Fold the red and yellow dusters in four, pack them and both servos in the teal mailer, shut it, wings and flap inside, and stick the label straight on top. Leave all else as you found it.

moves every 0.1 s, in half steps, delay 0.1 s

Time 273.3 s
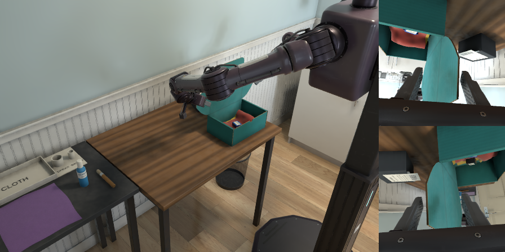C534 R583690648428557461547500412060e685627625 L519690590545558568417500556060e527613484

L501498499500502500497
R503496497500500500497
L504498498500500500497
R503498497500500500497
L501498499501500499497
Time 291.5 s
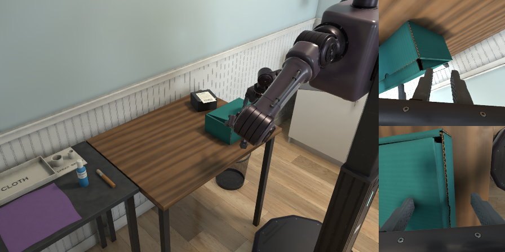C534 R579711599486598515567521429089e676660572 L547698556466555576410458490028e548623441

R507514495494500495500 L500498497472520504500
R507478498 L500498497472518504500
R507442504500500500460 L501498496469518504500
R509438517507500507460 L501494496469518504500
R514452529515500514460 L501496496469518504500
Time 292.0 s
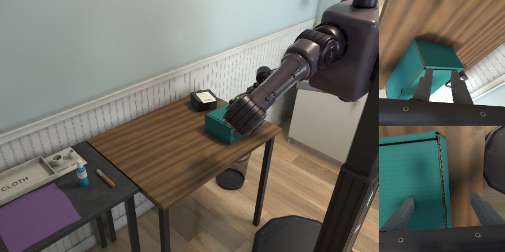C534 R580708598489599511568515428089e674660570 L546698556476574563413455519028e542616443

R517466538521500519460 L500496497470520505500
R520476543524502522500 L498496496470520505500
R523480546525500523500 L500498494469518504500
R523480546524500525500 L500496494469518504500
R523480546524500525500 L500496494469520504500e485530560
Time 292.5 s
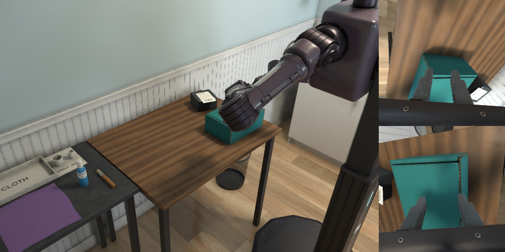C534 R584699609473591530563540434049e689657581 L545697555481588544420460546028e539618450

R522480544526500524500 L498496493469520504500
R522480547526500524500 L498496493469518504500
R524480547525498523500e541444565 L500496494470516503500e487520576
R524478544524498525500 L501498496482510502500
R523478540524500525500 L503500497493504502500
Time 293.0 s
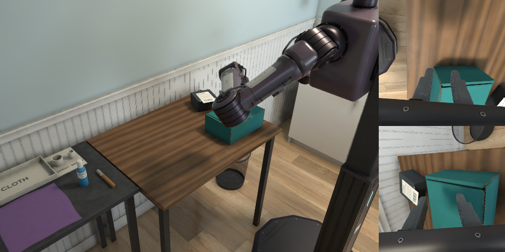C534 R590693622453573549551568447045e705643603 L544696553483596521432473568028e535625467

R515486522516500515500
R506494505
hold
hold
hold
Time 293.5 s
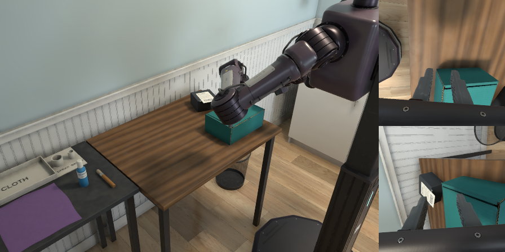C534 R593690627445561557542579455045e709638607 L544696553483597518433475570028e535625470

hold
L501496499
L501496499
hold
hold
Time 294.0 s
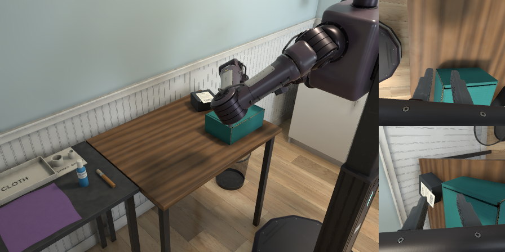C534 R593691628445562557542579455045e709638607 L544696553483597518433475570028e535625470

B503500501
B511499501
B522498502
L499502504 B532498502
B539498503
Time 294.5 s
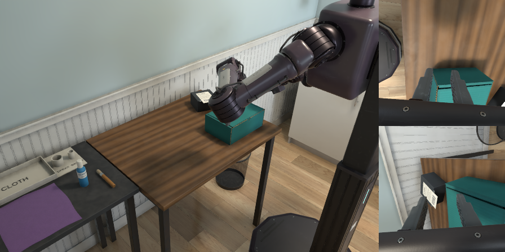C534 R589690632445561557542579456045e705638610 L540695557483597518433475570028e532625473

B544498503
B544498503
B540498503
B533498502
B525499502
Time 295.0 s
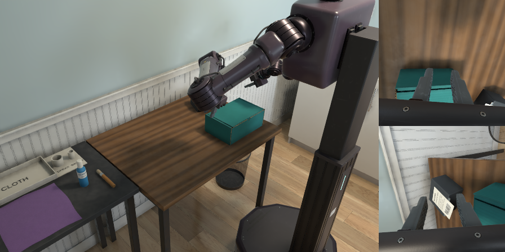C534 R572691650445562556543579456045e690638629 L524696575483597518432475569028e518625489

B514499501
hold
hold
hold
hold
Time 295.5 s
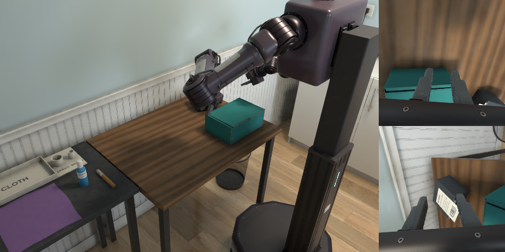C534 R569690653444561556543579456045e685638634 L521695577482597518432475569028e513625494

hold
hold
hold
hold
hold
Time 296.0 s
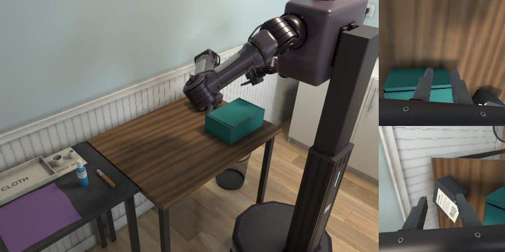C534 R569691653444562556543579456045e685638634 L521696578483597518432475569028e513625494

hold
R466516489491510497500
R432534479484518493500
R417534468483522492500
R420528462481522490500
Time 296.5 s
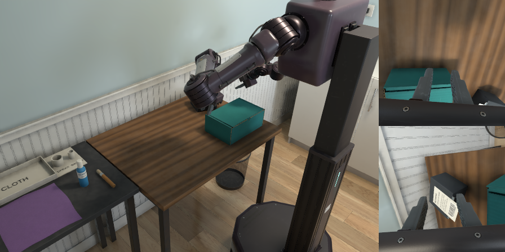C534 R559695650451567556541574446045e675645631 L521696578483597518432475569028e513625494

R423526459483524489500
R427526461487526488500
R430526455487524488500
R435526455488524489500
R454532470491518492500
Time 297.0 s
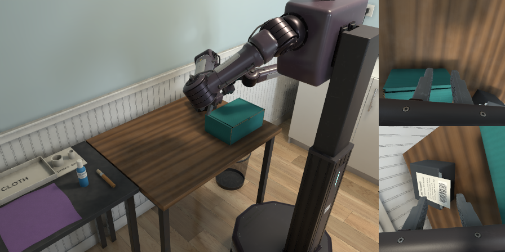C534 R538704639473580554534561428045e642652622 L521696578483597518432475569028e513625494

R476542488496508496500
R493552502
R500550508499500501500
R503530506
hold
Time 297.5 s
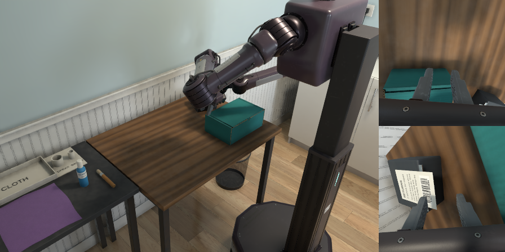C534 R532716638479582553531557424045e630652612 L521696578483597518432475569028e513625494

hold
hold
hold
hold
R503498503
R504498504
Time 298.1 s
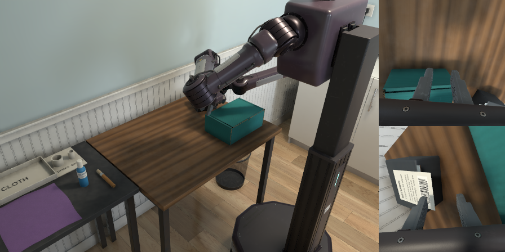C534 R532716637478582553531557424045e630652612 L521696578483597518432475569028e513625494

R504498504
hold
hold
R499498513
R495500528
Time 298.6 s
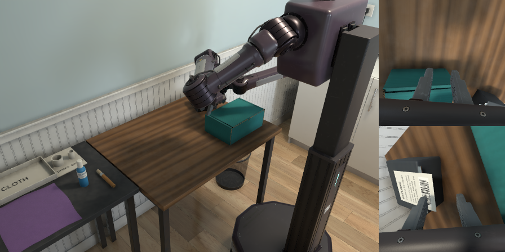C534 R532716638478582553531557424045e630652612 L521696578483597518432475569028e513625494

R492500534
R494500533
R492500531500502500500
R494500530
R498498517
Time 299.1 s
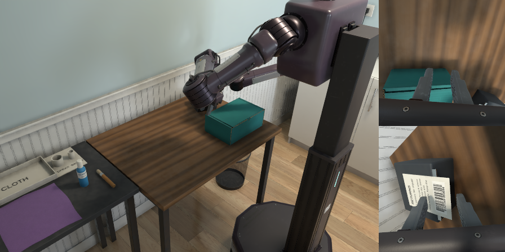C534 R529717648479582553530557424045e628651612 L521696578483597518432475569028e513625494

R502498504
hold
R503498500500500500460
R503500500500500500460
R503498500500500500460
R503498500500500500460
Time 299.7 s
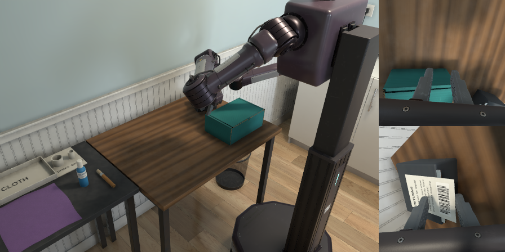C534 R529717649479582553530557424034e627651612 L521696578483597518432475569028e513625494

R502496504501500501472
hold
hold
hold
hold
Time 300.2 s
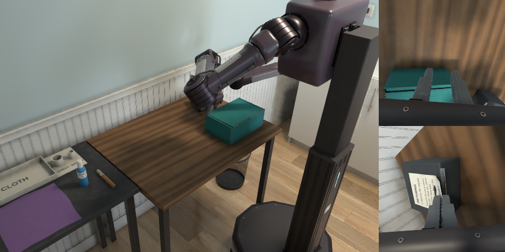C534 R529715649478581555529559425002e626650613 L521696578483597518432475569028e513625494

hold
R506518500
hold
hold
Re503500503
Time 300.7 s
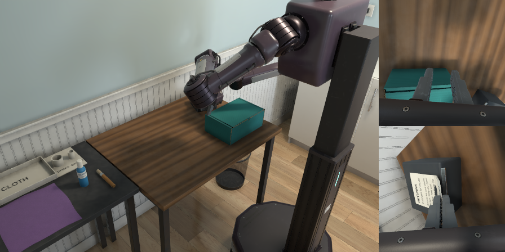C534 R529714649478580556529560425001e626650613 L521696577483597518432475569028e513625494

Re506496520
Re506490531
Re505486532
Re501484531
Re498484528
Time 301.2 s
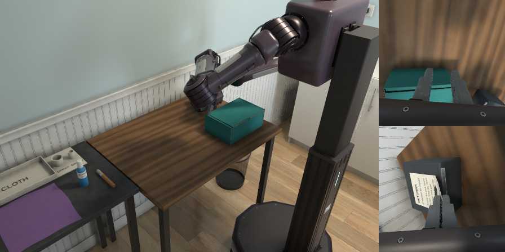C534 R529714649478580556529560425001e627648621 L521695578483597518432475569028e513625494

Re493482524
Re489480523
Re485478522
Re482476519
Re478474517
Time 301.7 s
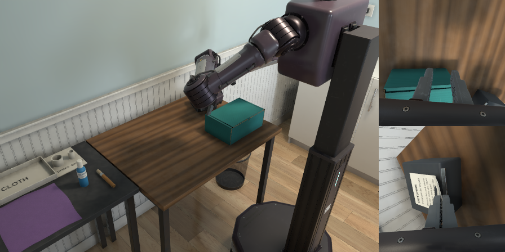C534 R529714649478580556529560425001e625641629 L521696578483597518432475569028e513625494

Re473470516
R506512497e478474512
R508496491e495488509
R512478481e509500505
R516458469
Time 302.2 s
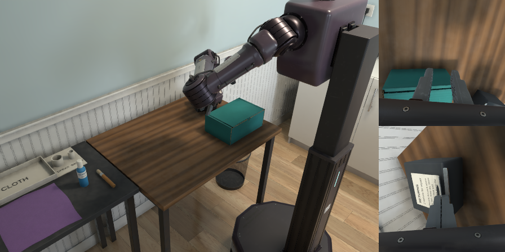C534 R529714649479581555530559425000e621635634 L520696578483597518432475569028e513625494

R516438469
R519432466
R519432466500500500500
R522442463503496503500
R529456458510494507500
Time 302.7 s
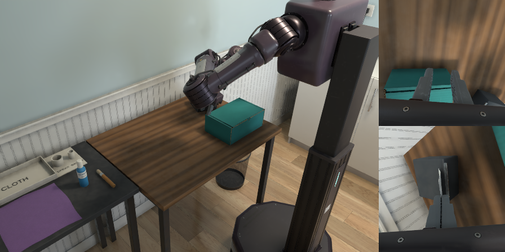C534 R533697639478581554530558425000e627639633 L521696577483597518432475569028e513625494

R539474454519490510500
R548490447521486512500
R554500444524484515500
R555508442524482515500
R555512442524482515500
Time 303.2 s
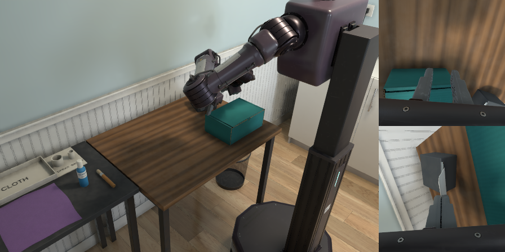C534 R545692625461567564531575441000e633635641 L521696578483597518432475569028e513625494

R555510442526482516500
R555508442526482516500
R557508441526482516500e447494471
R557508441526482516500e454514459
R548506447521484512500
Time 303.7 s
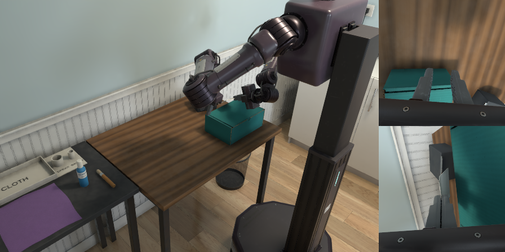C534 R560695609441542568526591467000e619625642 L521696578483597518432475569028e513625494

R526504473513492507500
hold
R501500501
hold
hold
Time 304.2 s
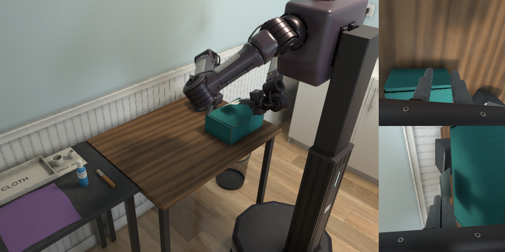C534 R564696604435534568523594475000e615627636 L521696578483597518432475569028e513625494

R503498497
R503500497
R503502497
hold
hold
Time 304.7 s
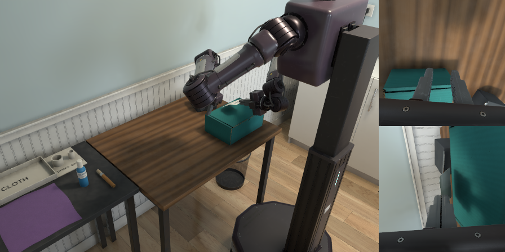C534 R564696604435534568523594475000e615628636 L521696578483597518432475569028e513625494

R507510496 L533504529493500493500e490504560
R513522490500502500500 L565512557484502485500e474490619
R514526491 L575514569483502483500e475472639
R511524494 L572514566483502486500e490468632
R508522491 L571516562486502489500e504472620
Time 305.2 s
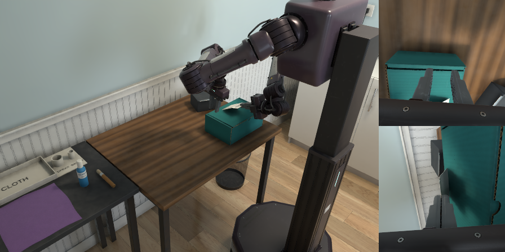C534 R566701602436534569523594475000e614630634 L533699590493599508431489571028e509623514

R510522490 L569518558491500492500e514474607
R510522490 L566520555e519472596
R507524493 L563522552e526472589
R507524496 L558526550e531474583
R507522496 L553528546e538486573
